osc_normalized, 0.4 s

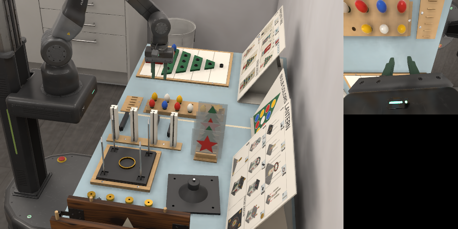R 449 83 85, 0 0 -100, -100 -9 0, 36. Base. Camera 760 -1529 1041, -13 81 -57, 98 17 2

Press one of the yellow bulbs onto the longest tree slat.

[-0.005, -0.426, -0.021, 0.005, 0.001, -0.122, 0.35, 0.000, 0.000, 0.000]
